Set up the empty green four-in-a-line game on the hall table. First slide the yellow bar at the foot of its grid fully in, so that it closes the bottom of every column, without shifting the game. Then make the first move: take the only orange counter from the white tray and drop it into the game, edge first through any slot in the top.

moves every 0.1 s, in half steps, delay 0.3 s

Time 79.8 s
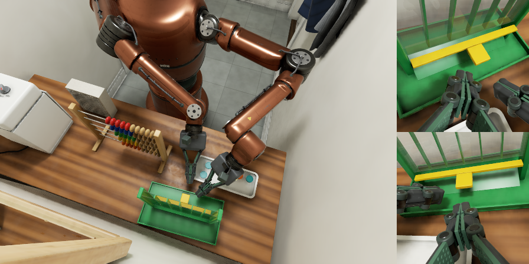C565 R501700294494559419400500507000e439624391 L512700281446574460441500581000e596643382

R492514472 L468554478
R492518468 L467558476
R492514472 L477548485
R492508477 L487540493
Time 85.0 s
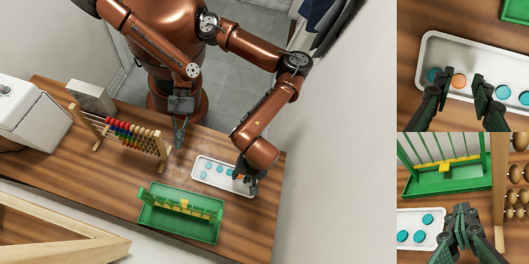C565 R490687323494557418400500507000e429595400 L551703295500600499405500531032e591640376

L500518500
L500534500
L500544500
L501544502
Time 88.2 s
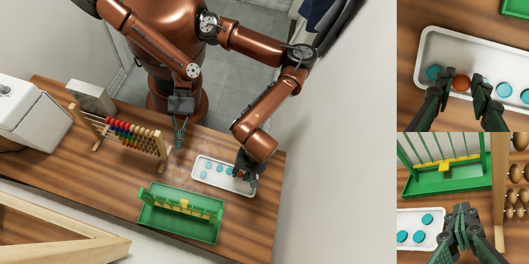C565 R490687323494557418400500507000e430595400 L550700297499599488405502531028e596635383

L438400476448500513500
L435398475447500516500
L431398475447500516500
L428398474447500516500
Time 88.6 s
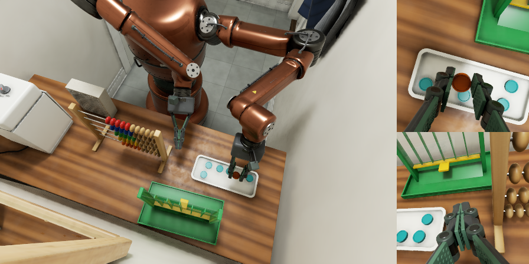C565 R490687323494557418400500507000e429595400 L542685294493592461404505529028e599627392

L426402471447500516500
L425404469448500518500
L423408465448500518500
L423410465448502518500
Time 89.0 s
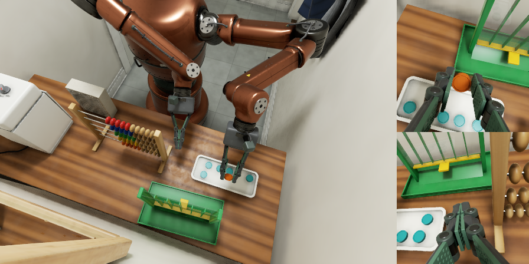C565 R490687323494557418400500507000e430595400 L531669290486577437404505527028e601623397

L422418464448502518500
L425424460447502516500
L426432457446502517500
L427440455446500517500e484564443
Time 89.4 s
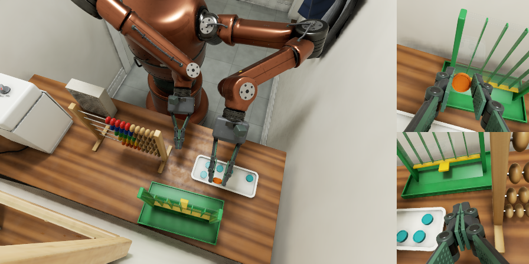C565 R490687323494557418400500507000e430595400 L520655284480556419403503526028e601625396

L431452450446500517500e477578435
L435464448447500516500e468598431
L440478446449500515500e463612429
L450492447454500515500
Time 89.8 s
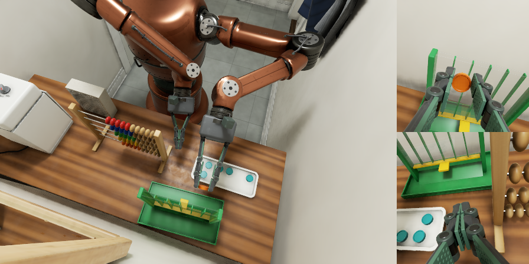C565 R490687323494557418400500507000e429595400 L509645277476529407403501525028e598634387

L466500461465500511500
hold
hold
hold
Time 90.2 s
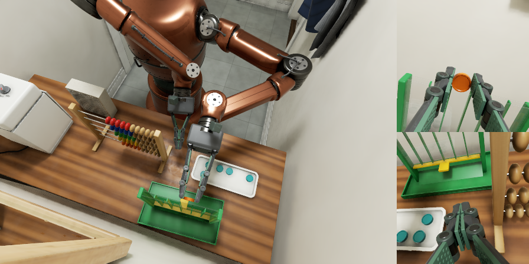C565 R490687323494557418400500507000e430595400 L500642269475504403403500525028e593650377

hold
hold
hold
L500502500
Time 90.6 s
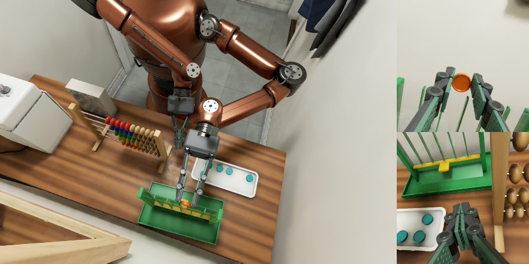C565 R490687323494557418400500507000e430595400 L499642268475500403403500525028e592653376

hold
L500504500
hold
L500502500
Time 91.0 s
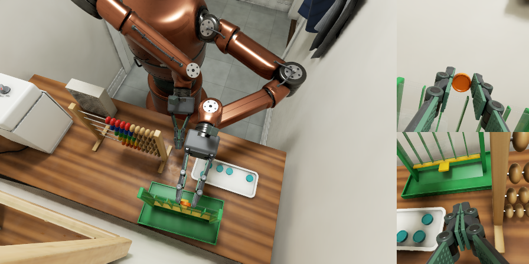C565 R490687323494557418400500507000e430595400 L499642268475500403403500525028e592653376

hold
hold
L499504503
L499508503
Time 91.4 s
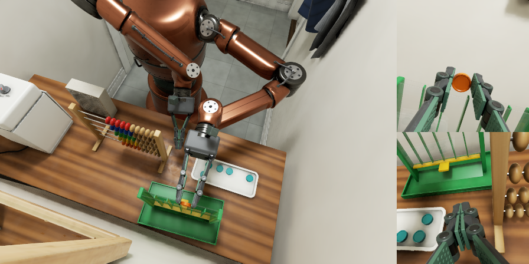C565 R490687323494557418400500507000e430595400 L499643268475500403403500525028e592654376

L499512503
L498516501
L500520500
L500522500
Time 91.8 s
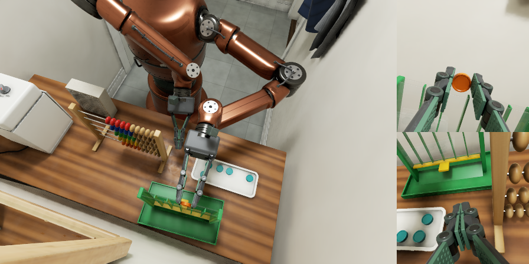C565 R490687323494557418400500507000e430595400 L499644268475500403403500525028e592654376

L500518500
hold
hold
hold
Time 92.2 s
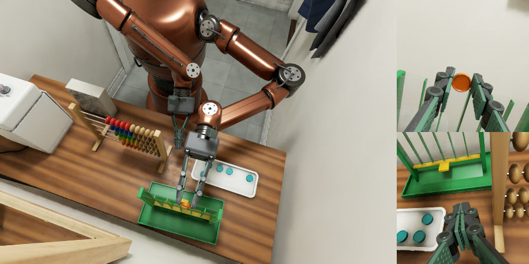C565 R490687323494557418400500507000e430595400 L499646268475500403403500525028e592656376

L501502502500500500518
hold
hold
hold
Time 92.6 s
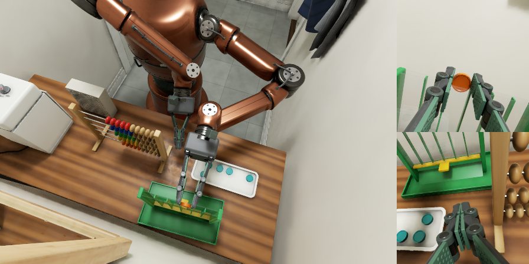C565 R490687323494557418400500507000e430595400 L499647268475500403403500525028e592656376

L498500501
hold
R499500503500500500540 L499498503500500500524
R501498511500500500540 L502490517502500499500
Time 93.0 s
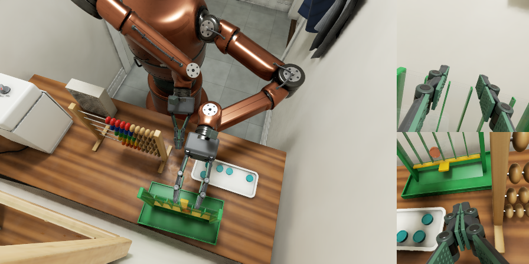C565 R490687323494557418400500507000e430595400 L500647268475500403403500525046e592656377

R503494519500500500540 L509478534505500497500
R507490530500500500540 L513462554510500497500
R510486540500500500540 L516452570514500497500
R510484545500500500539 L518448578516500496500e534392557
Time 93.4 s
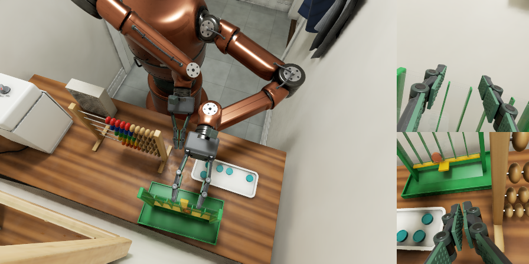C565 R490687324494557418400500507013e430595400 L500646270475501403403500525063e593654377

R510486545 L519450580518500495500e527392560
R508488532 L514464561513500495500
R506494520 L508480537
L503494514
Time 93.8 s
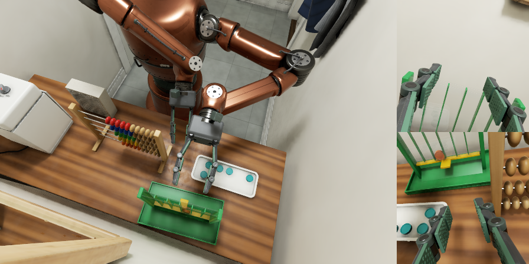C565 R491684329494557418400500507044e430592402 L502639279475507404403500525070e596645383

hold
hold
hold
hold
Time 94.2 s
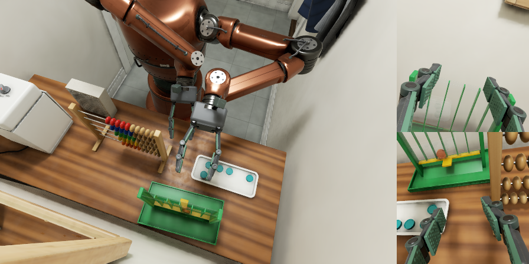C565 R492683332494557418400500507060e431591404 L504635285475513404403500525070e599634389

hold
hold
hold
hold
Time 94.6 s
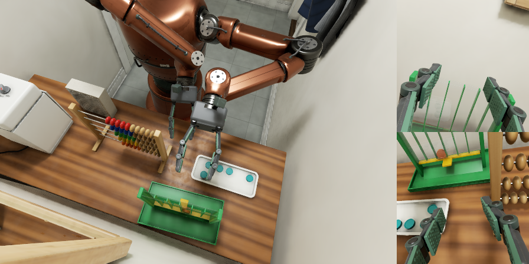C565 R492683333494557418400500507060e431591404 L504635285475513404403500525070e599634389

hold
hold
hold
R500502500
